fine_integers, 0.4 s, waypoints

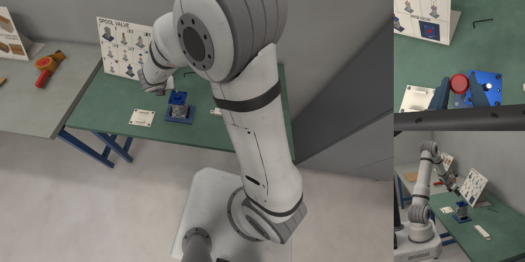R 445 452 216, 58 19 -79, 32 -95 1, 30. Camera -14 168 767, 45 13 -88, 28 -96 0
44469,45227,21599,-28472,-4807,-9728,3026

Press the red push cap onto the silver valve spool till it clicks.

41230,39016,22448,-28711,-4360,-9745,0
